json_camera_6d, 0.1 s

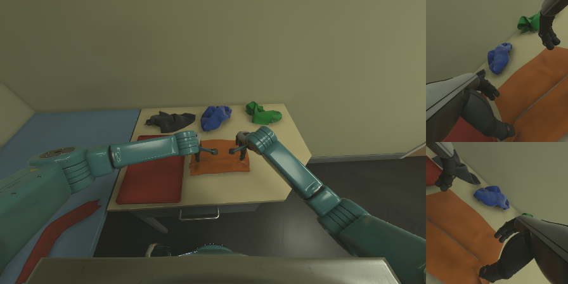R 120 36 686, -3 63 78, -5 -78 62, 66, tips 15 6 124, 21 87 125, 4 87 125. L -65 42 680, 3 62 78, 5 78 -62, 66, tips 15 -6 125, 21 -86 125, 4 -87 125. Base. Head 0 52. Camera 1429, 0 -62 -78
{"right": {"position": [0.120, 0.036, 0.686], "rotation": [-0.998, 0.020, -0.058, -0.052, -0.780, 0.624], "gripper": 0.066, "thumb": [0.015, 0.006, 0.124], "index": [0.021, 0.087, 0.125], "middle": [0.004, 0.087, 0.125]}, "left": {"position": [-0.065, 0.042, 0.680], "rotation": [0.998, -0.057, 0.011, 0.052, 0.782, -0.621], "gripper": 0.066, "thumb": [0.015, -0.006, 0.125], "index": [0.021, -0.086, 0.125], "middle": [0.004, -0.087, 0.125]}, "base": [0.000, 0.000, 0.000], "head": [0.001, 0.900]}

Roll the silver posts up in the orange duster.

{"right": {"position": [0.126, 0.026, 0.692], "rotation": [-0.999, 0.036, -0.037, -0.052, -0.779, 0.625], "gripper": 0.066, "thumb": [0.015, 0.006, 0.124], "index": [0.021, 0.087, 0.125], "middle": [0.004, 0.087, 0.125]}, "left": {"position": [-0.073, 0.033, 0.685], "rotation": [0.999, -0.041, 0.031, 0.052, 0.783, -0.620], "gripper": 0.065, "thumb": [0.015, -0.006, 0.125], "index": [0.021, -0.086, 0.125], "middle": [0.004, -0.087, 0.125]}, "base": [0.000, 0.000, 0.000], "head": [0.001, 0.899]}
